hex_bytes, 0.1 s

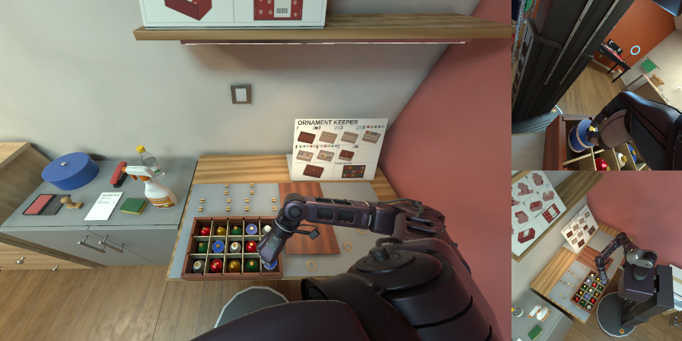R 45 586 128, -5 100 -6, -63 -7 -77, 2, tips 13 28 105, 13 49 106, 6 37 58, -8 35 51, -18 33 47. Base. Head -20 50. Camera 705, 0 77 64, 100 0 0

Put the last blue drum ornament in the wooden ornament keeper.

7FF7FC82E7F3808800FE1800800800800800800800800800800800800800800800800800800800800
